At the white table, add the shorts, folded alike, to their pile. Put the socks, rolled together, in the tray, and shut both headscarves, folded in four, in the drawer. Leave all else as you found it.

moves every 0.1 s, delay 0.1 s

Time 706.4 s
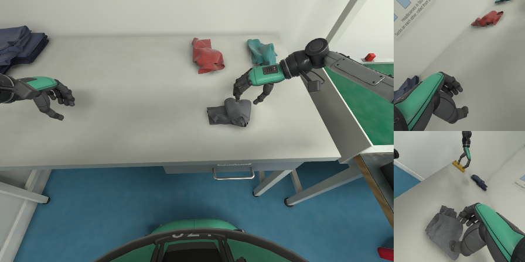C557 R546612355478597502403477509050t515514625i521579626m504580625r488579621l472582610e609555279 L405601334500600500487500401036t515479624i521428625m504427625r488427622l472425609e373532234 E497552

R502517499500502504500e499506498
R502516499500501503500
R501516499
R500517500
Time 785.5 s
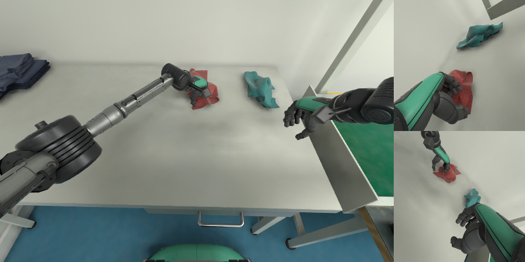C551 R572598331500600500474500597033t515523624i521570626m504571625r487571622l472573609e629536241 L502624389499599513439509421040t515481624i521425626m504426625r487426622l472423609e442566295 E500546

L501499501501515502500
L502500501501513502500
L501499501500509501500
hold
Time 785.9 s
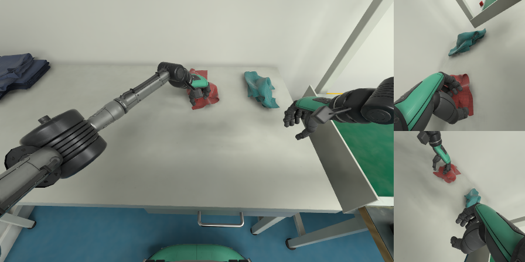C551 R572598331500600500474500597033t515523624i521570626m504571625r487571622l472573609e629536241 L503624390499599514424509436040t515481624i521425626m504426625r487426622l472423609e445564296 E500546

hold
hold
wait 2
L499501499
hold
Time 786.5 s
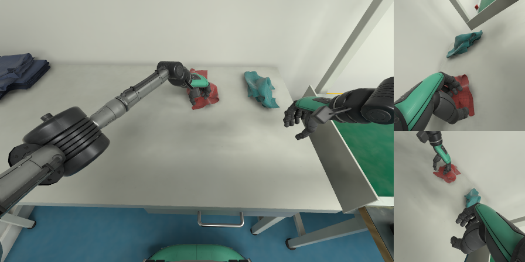C551 R572598331500600500474500597033t515523624i521570626m504571625r487571622l472573609e629536241 L503624390499599514422508439040t515481624i521425626m504426625r487426622l472423609e446564296 E500546

hold
L499499500
hold
hold
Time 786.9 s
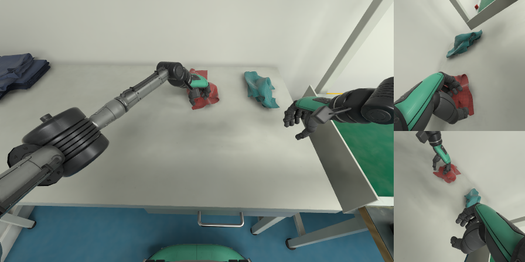C551 R572598331500600500474500597033t515523624i521570626m504571625r487571622l472573609e629536241 L503624390499599514422508438040t515481624i521425626m504426625r487426622l472423609e446564296 E500546

L501502500
L501505500
L501508500
L501510501
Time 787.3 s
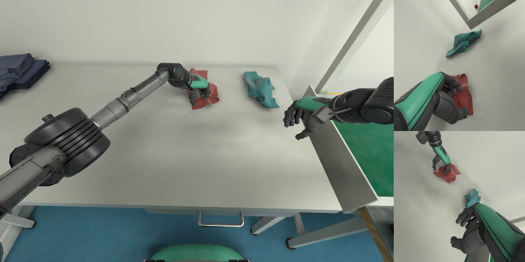C551 R572598331500600500474500597033t515523624i521570626m504571625r487571622l472573609e629536241 L503625390499599514422508438040t515481624i521425626m504426625r487426622l472423609e447564296 E500546

L501511501
L501511501
L500510501r500499500
L501507501
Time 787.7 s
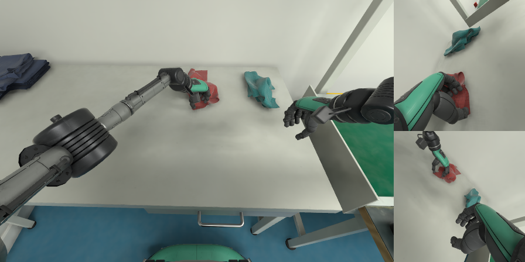C551 R572598331500600500474500597033t515523624i521570626m504571625r487571622l472573609e629536241 L503630390499599514422508438040t515481624i521425626m504426625r487426622l472423609e450564296 E500546

L500504500
hold
Lt500499500
hold
Lt500498500
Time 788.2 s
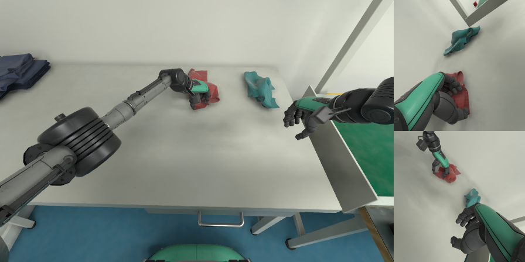C551 R572598332500600500474500597033t515523624i521570626m504571625r487571622l472573609e629536241 L503630391499599514422508438041t515482624i521426625m504426625r487425622l472423609e452564297 E500546

Lt500495500i500505500m500505500r500506500l500504500
L500504500499500500500
L499504500498500501500t500495500i500505500m500505500r500506500l500504500
L499503499498500501500t500495500i500506500m500505500r500506500l500505500
L499503499t501495500m500505500r500506500l500505500
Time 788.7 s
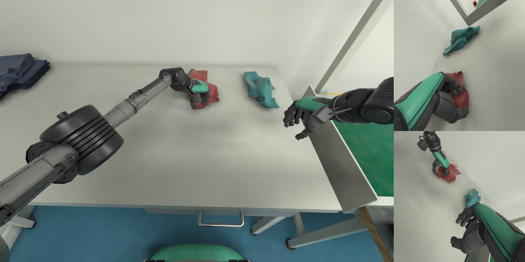C551 R572598332500600500474500597033t515523624i521570626m504571625r487571622l472573609e629536241 L503630390498599512422506438033t514479625i521430626m504431625r487431622l472427609e453563297 E500546

L499503499499500500500t501495500i500506500m500505500r500506499l500505500
Lt500495500i500506500m500505500r500506499l500505500
L498503499t500495500i500507500m500505500r500506500l500506500
Lt500494500i500507500m500505500l500506500
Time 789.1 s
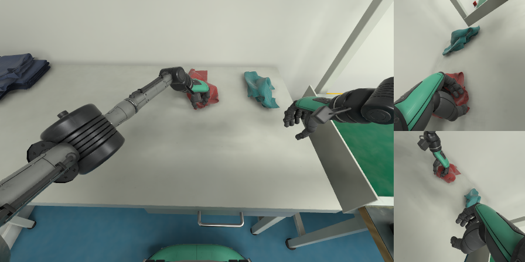C551 R572598332500600500474500597033t515523624i521570626m504571625r487571622l472573609e629536241 L503630390498599512422506438022t515473625i521435626m504437625r487439621l472434609e454562297 E500546

Lt500494500i500508499m500505500r500505500l501506500
Lt500494500i500508499m500505500r500506500l501506500
Lt500494500i500508499m500505500r500506500l500506500
Lt501493500m500505500r500506500l500506500
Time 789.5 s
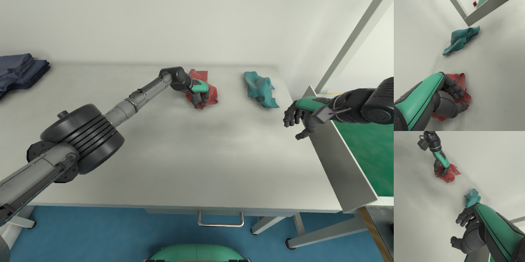C551 R572598332500600500474500597033t515523624i521570626m504571625r487571622l472573609e629536241 L503630390498599512422506438009t514467625i521443626m504443625r487446622l473442610e454562297 E500546

Lt501493500i500507500m500505500r501506500l500506500
Lt501493499i500506499m500505500l500506500
Lt500491499i500501499m500506500l500505500
Lt501491499m500506499
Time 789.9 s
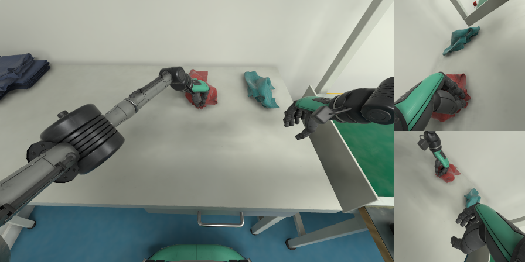C551 R572598332500600500474500597033t515523624i521570626m504571625r487571622l472573609e629536241 L503630390498599512422506438000t514462625i521447626m504449626r488452622l472449610e454562297 E500546

Lt501494499i499503499m500502499r500501500
Lt502483494i499510497m501505497
Lt504472487i498517494m501508495
Lt505465482i498520492m501511494
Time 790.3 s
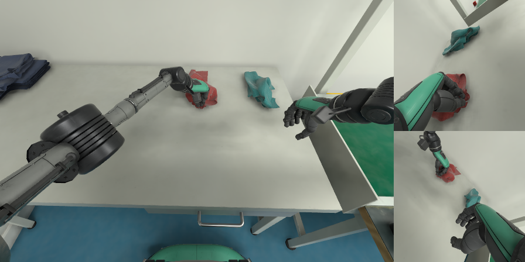C551 R572598332500600500474500597033t515523624i521570626m504571625r487571622l472573609e629536241 L503630390498599512422506438000t515460626i521448626m504449626r488453622l472451610e454562297 E500546

Li499520491
hold
hold
hold
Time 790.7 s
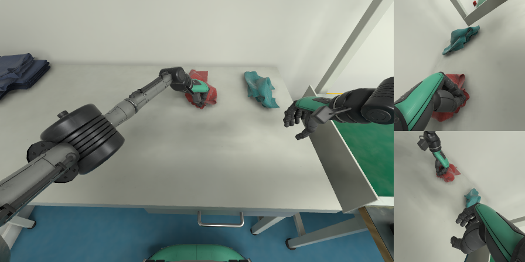C551 R572598331500600500474500597033t515523624i521570626m504571625r487571622l472573609e629536241 L503630390498599512422506438000t514455624i522453625m504450626r488453622l472451610e454562297 E500546

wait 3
L498497499
L498491497
L496483495500499500500
L495477491500498499500
